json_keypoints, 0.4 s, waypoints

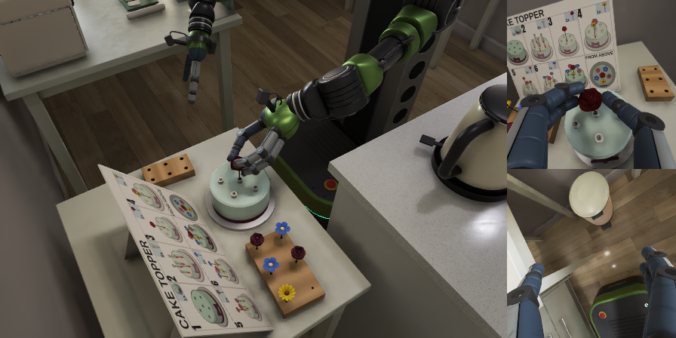R 513 -112 28, 36 13 -92, -36 -89 -27, 126, tips 0 -75 146, 12 74 147, -12 74 147. L 579 265 132, 89 9 -44, -5 -96 -29, 25, tips 0 22 145, 12 -18 145, -12 -24 147. Base. Camera 830 725 730, -34 -55 -77, -85 53 0
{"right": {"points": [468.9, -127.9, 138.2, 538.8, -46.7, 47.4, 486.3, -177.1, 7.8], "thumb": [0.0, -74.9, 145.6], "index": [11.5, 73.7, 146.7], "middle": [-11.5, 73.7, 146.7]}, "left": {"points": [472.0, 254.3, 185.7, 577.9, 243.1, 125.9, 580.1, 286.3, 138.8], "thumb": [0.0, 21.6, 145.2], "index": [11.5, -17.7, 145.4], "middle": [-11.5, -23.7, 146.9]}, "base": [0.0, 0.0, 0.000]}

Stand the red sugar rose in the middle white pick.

{"right": {"points": [469.0, -128.0, 138.1, 538.9, -46.7, 47.3, 486.4, -177.2, 7.6], "index": [11.5, 73.6, 146.8], "middle": [-11.5, 73.6, 146.8]}, "left": {"points": [472.4, 254.4, 183.1, 578.6, 250.6, 125.5, 580.1, 279.3, 134.1], "thumb": [0.0, 15.9, 143.6], "index": [11.5, -18.6, 145.4], "middle": [-11.5, -14.7, 143.9]}, "base": [0.0, 0.1, 0.000]}
